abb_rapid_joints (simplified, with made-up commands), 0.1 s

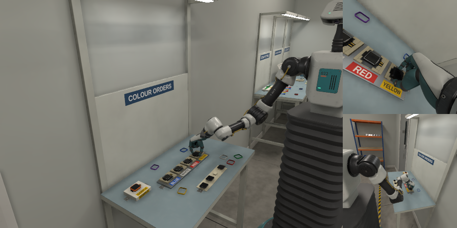R joints 6 27 81 -9 -78 76, 410 -517 30, 0 0 -100, 24 -97 0, 21, tips 16 22 124, 15 73 125, 6 45 63, -10 43 56, -22 42 51. Torso joints 447. Base. Camera 1294 310 694, -61 -72 -33, -76 65 -4
MoveAbsJ [6.5,26.7,80.5,-9.4,-77.7,76.5], v10, fine, tool0;
g_MoveTo 21.2;
Set_thumb [15.7,22.5,124.1];
Set_index [15.0,72.8,125.4];
Set_middle [6.5,44.6,62.9];
Set_ring [-9.9,43.2,56.0];
Set_little [-22.0,41.9,50.8];
Set_torso [446.8];
Set_base [0.0,0.0,0.0];

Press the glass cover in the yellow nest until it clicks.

MoveAbsJ [6.4,26.8,80.7,-9.3,-77.8,76.5], v10, fine, tool0;
g_MoveTo 22.1;
Set_thumb [15.7,21.1,124.1];
Set_index [14.9,72.9,125.4];
Set_middle [6.5,43.5,71.1];
Set_ring [-9.9,40.5,61.7];
Set_little [-21.5,40.3,55.4];
Set_base [-0.1,-0.1,0.0];
